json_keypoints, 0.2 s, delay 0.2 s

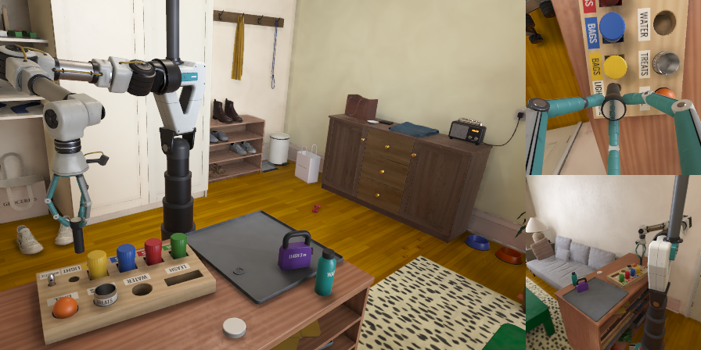R 318 -625 220, -1 1 -100, 59 -81 -1, 28, tips 0 -20 198, 18 10 199, -18 11 199. Base. Camera 1262 -1061 738, -56 75 -35, 78 62 8
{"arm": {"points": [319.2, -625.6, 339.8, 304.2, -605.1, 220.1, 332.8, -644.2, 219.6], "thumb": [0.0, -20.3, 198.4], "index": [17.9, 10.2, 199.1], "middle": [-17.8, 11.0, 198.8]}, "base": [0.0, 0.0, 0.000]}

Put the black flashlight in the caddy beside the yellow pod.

{"arm": {"points": [313.8, -647.3, 268.0, 303.4, -633.8, 148.0, 323.3, -660.9, 148.0], "thumb": [0.0, -8.5, 195.0], "index": [-0.1, 0.2, 192.2], "middle": [-1.0, 2.6, 192.9]}, "base": [0.0, -0.1, 0.000]}
